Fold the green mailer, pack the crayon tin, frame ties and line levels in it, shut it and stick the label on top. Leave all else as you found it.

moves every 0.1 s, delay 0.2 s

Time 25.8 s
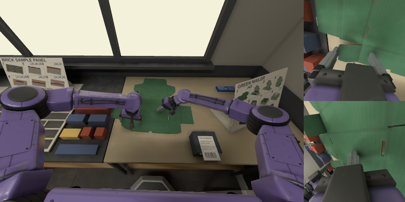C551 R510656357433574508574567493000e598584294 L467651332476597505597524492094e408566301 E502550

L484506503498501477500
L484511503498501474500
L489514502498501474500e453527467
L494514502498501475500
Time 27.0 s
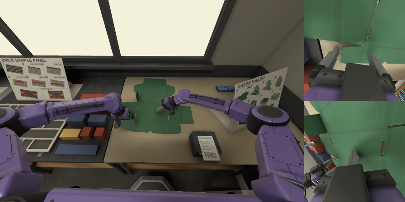C551 R510656357433574508574567493000e598584294 L463655332517599502598483490094e387575287 E502550

L507487498497500478500
L505482499498500478500
L506476500499500483500
L511472501
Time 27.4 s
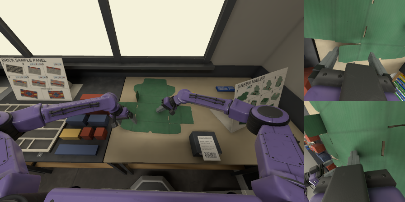C551 R510656357433574508574567493000e598584294 L465653331532595500594469490094e384577284 E502550

L521470500e503494504
L528472499499500499472e509494512
L532480499e514496517
L533490499499501500460e516497519
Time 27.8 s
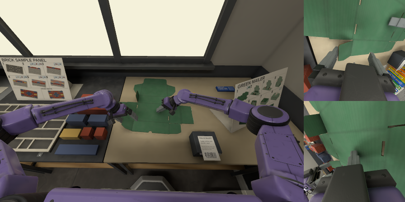C551 R510656357433574508574567493000e598584294 L468644331542591500590458491094e381576280 E502550

L533505499500500500471
L534517499500500499491
L533530499
L529536499
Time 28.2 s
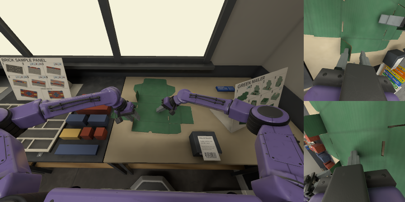C551 R510656357433574508574567493000e598584294 L479641330542591500590458491033e385575286 E502550

L521533499
L512524500
hold
L501506501501500501500
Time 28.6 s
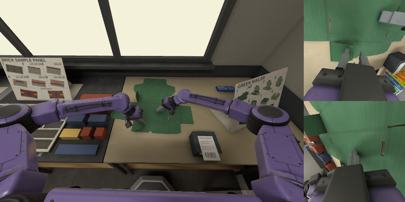C551 R510656356433574508574567493000e598584294 L487651330542591499590458491033e392578292 E502550

L496496501503500503500
L492487502505499506500e497489498
L488479502507499509500e496486497
L486477502508499510497e497482497
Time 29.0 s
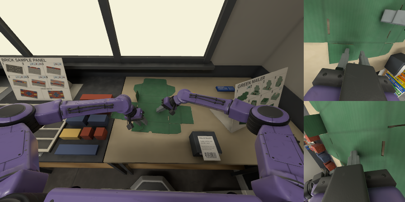C551 R510656357433574508574567493000e598584294 L488652330541591501591459490033e394578293 E502550

L482481503509499511500e495483495
L478487503509499511500
L474492503509498511500
L472494503509498511496
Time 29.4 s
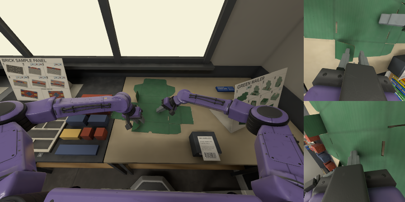C551 R510656357433574508573567493000e598584294 L483646330531594510595470488030e392573292 E502550

L476499502512497512500
L479505502515496513497
L483510502518495514500e503497503
L485511502518495514500e508499507
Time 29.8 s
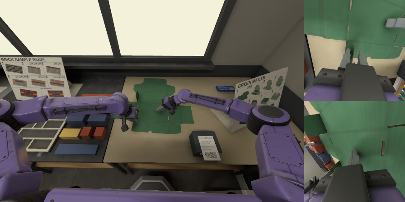C551 R510655357433574508574567493000e598583294 L475643330519596521598483488023e389569289 E502550

L489508501514496511500e508501507
hold
hold
L499501501501500501477
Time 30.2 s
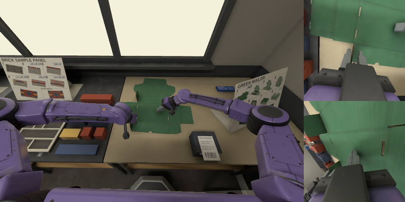C551 R510656357433574508574567493000e598584294 L471646331505592539600498491023e391569290 E502550

hold
L500501502500500500500
hold
L500501502499500500500
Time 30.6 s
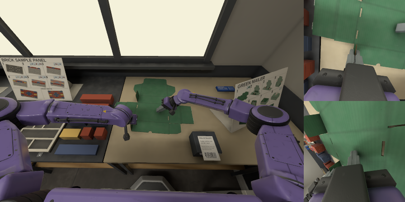C551 R510656357433574508574567493000e598584294 L471646330503591540600500491006e391569291 E502550

L499500505492500500500
L500498508485500501500
L500497511478500502500
L501496513476500502500
L501497515475500502500e521497515
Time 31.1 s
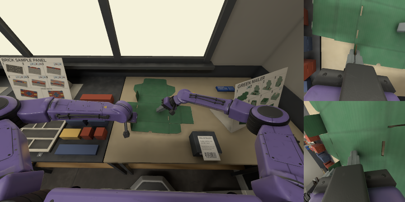C551 R510656357433574508574567493000e598584294 L470646331502595532600500491006e392568292 E502550

R499508499 L502497515474500501500e523500516
L502498515474500501500e525504517
L502499515474499501500e530505519
L502500515474499501500e532508519
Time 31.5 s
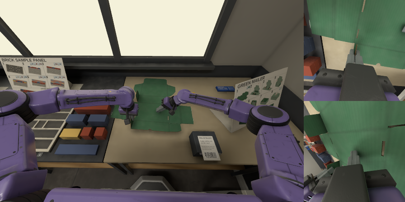C551 R510656357433574508573568492000e598584294 L471644335500600505600501491006e398566296 E502550

L503501515474500502500
L503503515474500502500
L503503514476500501522
L502503511482500501500
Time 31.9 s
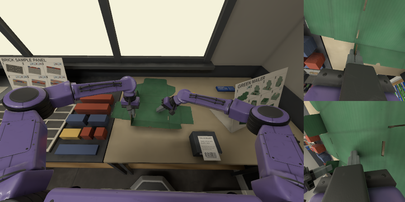C551 R510656357433574508573568492000e598584294 L471644339498597476600500491006e408567301 E502550

L502503507
hold
L500500502
L500495503
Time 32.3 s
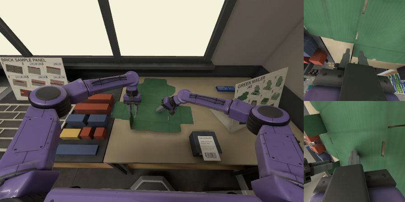C551 R510656356433574508573568492000e598584294 L472644341496591458600500491028e418570306 E502550

L500489505501501500500
L500484506503506500500
L501481506506512499500e496492498
L501481506509518499500
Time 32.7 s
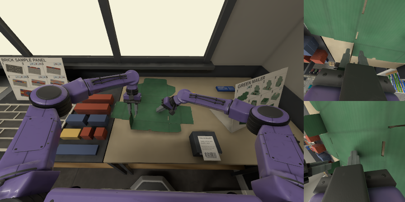C551 R510656357433574508573568492000e598584294 L472642342496591458600500491028e419570306 E502550

L501480506511521498500
L501480506512523498500
L502481505512523498505
L505487500512524499500
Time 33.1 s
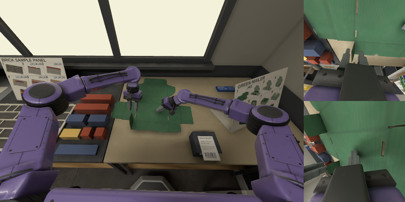C551 R510656357433574508573568492000e598584294 L472636344491594468596500473028e418567305 E502550

L510494494512524499504e490497496
L514499489512524499500e491501497
L515501487512523498505
L516502486512523498500
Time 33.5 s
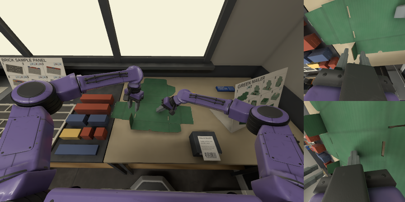C551 R510656357433574508573568492000e598584294 L474632343486598484586504449037e415564304 E502550

L516502486512523498505
L517502486512524499500
L516503486512524499508e493506498
L514507487512523498500
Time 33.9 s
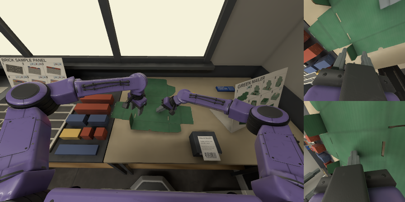C551 R510656357433574508573568493000e598584294 L479633338486599501571511431047e412564303 E502550

L512511488511523498508
L511513490512523498500
L510515490512524498507
L510516490512524498500e488518496
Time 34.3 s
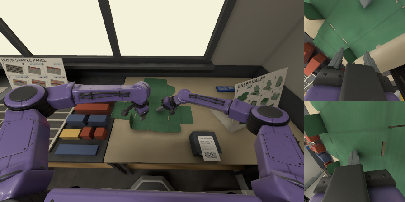C551 R510656357433574508573568493000e598584294 L483635334490598517552520417063e409566302 E502550

L510516490512524498508e490519496
L510516490512523498500e488520495
L510515490512523498508e489518495
Re498502501 L510516490512523498500e489518494
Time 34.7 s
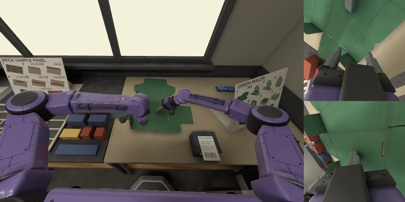C551 R510656357433574508573568493000e598584294 L486639331498595531530530410078e406571301 E502550

L510515490512523499508e490518494
L510516490512524499500
L509514491511523498500
L507511493508517498500
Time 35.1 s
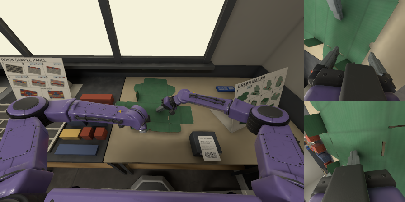C551 R510656357433574508573568493000e598583294 L489644327509590543508542410094e403576299 E502550

hold
hold
L501501500501501500500
hold
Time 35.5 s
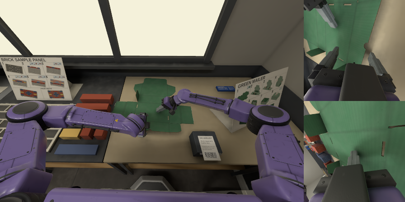C551 R510656357433574508573568493000e598583294 L491646325518586548493550414094e400580297 E502550

L500501501
L500502503
L499506510
L499510518500501500500
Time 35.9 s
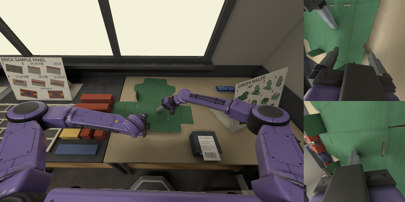C551 R510656357433574508573568493000e598583294 L491647325518586548492550414094e400580297 E502550

L499505520
L500497517499501500500
L501487515496501499500
L503481517493502497500e496492498
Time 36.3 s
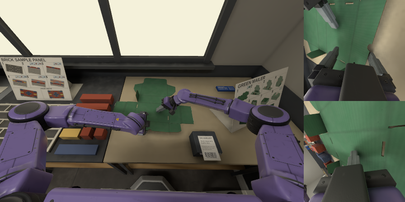C551 R510656357433574508573568493000e598583294 L491648329518586548492550414094e400581297 E502550

L504480524489502496500
L505481530485503495500
L506485535482502495500
L507489538480502495500
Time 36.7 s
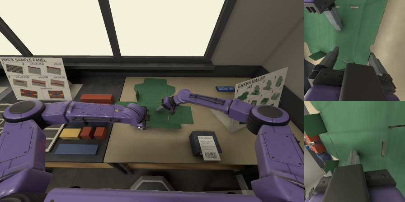C551 R510656357433574508573568493000e598584294 L492644334521589540491543410094e400579297 E502550

L508495537481501496500e519502511
L507499532482501496500
L505505515485500498500
L502509498488500499477
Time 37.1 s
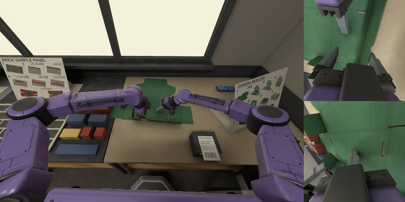C551 R510656357433574508573568492000e598584294 L494641344525595520490523403094e403577299 E502550

L500510485490500500500
L499509479491500500460
L498507478491500500468
L498505480491500501500
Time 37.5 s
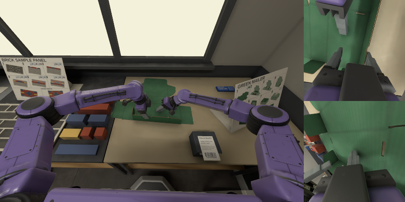C551 R510656357433574508573568492000e598584294 L495643343526596507490510401057e407578301 E502550

L498504486493500501500
L499502492
hold
L500500500499500500469
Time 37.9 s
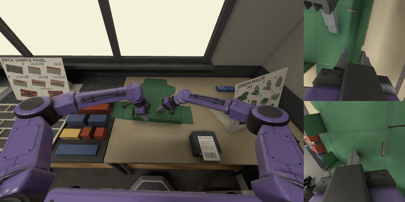C551 R510656357433574508573568492000e598584294 L494644337526597499490501401040e406578301 E502550

hold
hold
hold
L500501502500500500492
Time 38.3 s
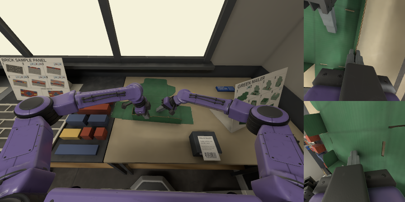C551 R510656357433574508573568493000e598584294 L494644336526597497490500401008e406578301 E502550

hold
R500507498
R500500498
R500493497 L500501500e498503499
R501492489 L504501496e500503500
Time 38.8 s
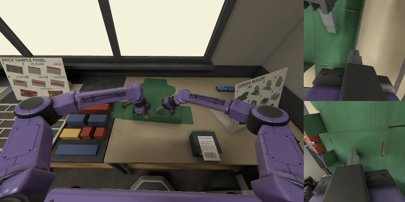C551 R510656357433574508573568492000e598584294 L494644336526597498490500401002e406578301 E502550

R502493481 L508501489e500502500
R503495475 L508501478e498500499
R504497471 L506501468499500500500e494498497
R505499470 L501501462e489500494
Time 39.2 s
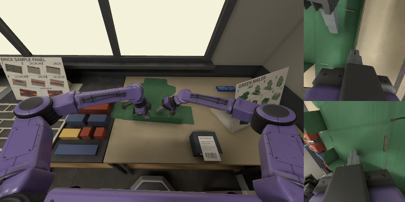C551 R510654353434574507574567492000e600581293 L495643334526597498490501400002e406578300 E502550

R504500471e517496488 L499501461
R502505479e512500491 L499501470
R501510487
R501513495 L500501492
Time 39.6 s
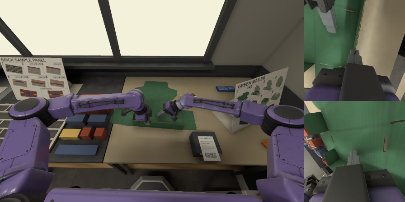C551 R512654344434574507574567492000e605579290 L496644324526597499491501400003e403578299 E502550

R501512499 L500501498500500500540
R500509500 L500501502506500499540
L501501505512500499540
L502500509516500498540
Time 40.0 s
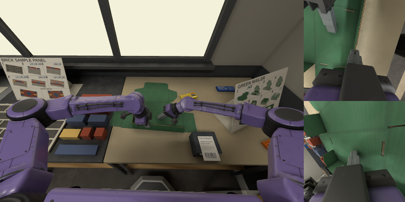C551 R512656342433574507574567492000e606580289 L496644321526597499491502400003e402578298 E502550

L503502510518500498540
L506516500517500498540
L508530485513500499540e501517500
L508532487508500499540
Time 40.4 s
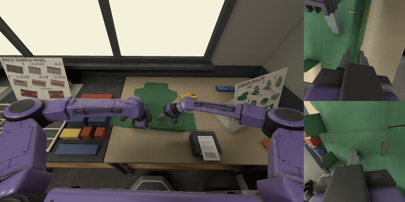C551 R512656343433574508573568493000e606580289 L496644323527595515491518402042e401578298 E502550

L509524503503500499523
L506508518497500500500
L501498522490500501500
L498493526486500501500
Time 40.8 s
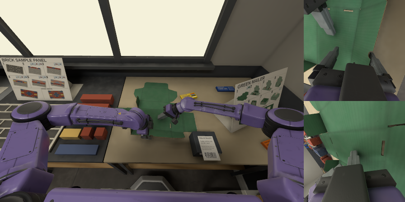C551 R512656342433574508573568493000e606580289 L498652320528593522491525404094e401582298 E502550

L499495528483500501500
L500498528483500501500
L502501526485500501500e516504508
L505509519487500500500e518510508
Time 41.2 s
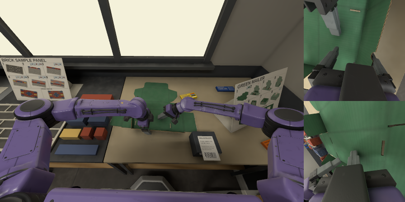C551 R512656343433574508573568493000e606580289 L498651327526596508490511401094e404580300 E502550

L507518511489500500500e518514507
L507521505e514513505
L504519503496500500500e510511503
L502517502
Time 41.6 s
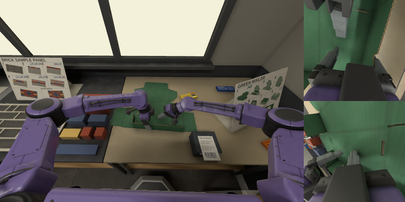C551 R512656343433574508573567493000e606580289 L500653332525597494490497401094e410582302 E502550

R499505500 L500514502
R499488500 L500513502
R501471501499500498522
R513469509499500492500
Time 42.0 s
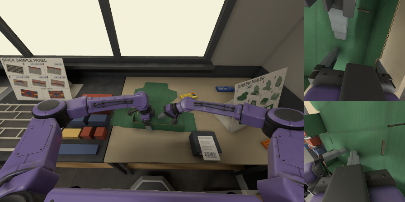C551 R512656343433574508574567493000e606580290 L501656333526596494490496401093e412584304 E502550

R528478519499500486528e498472501
R539493526498500480500e491474505
R545501530498500477522e488479507
R547503532498500475500
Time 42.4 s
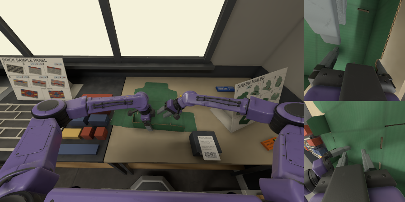C551 R517648345440580507579561492044e607573290 L501656333526597496491498400093e412584304 E502550

R547504532498500475514
R543508531499501474500
R539512529499501474514
R535515528499500474500
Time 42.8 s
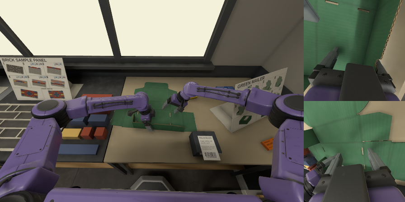C551 R531648354462592506592539491080e603567292 L501656333526597496491498400093e412584304 E502550

R533515527499500476500
R524511521499500482500e477501511
Re486502507
hold
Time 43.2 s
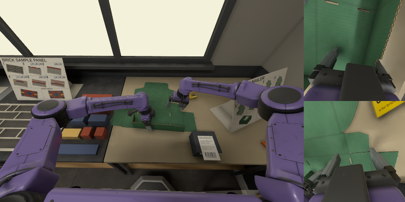C551 R542652361487599505599513491094e594563296 L501656333526597496491498400093e412584304 E502550

R502503504
hold
hold
hold
hold
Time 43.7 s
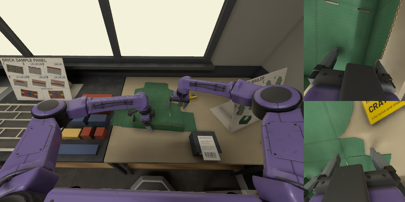C551 R544653363493600504599507491094e590564298 L501656333526597496491498400093e412584304 E502550

R500503504
R500504505
hold
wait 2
R498511504500500499500
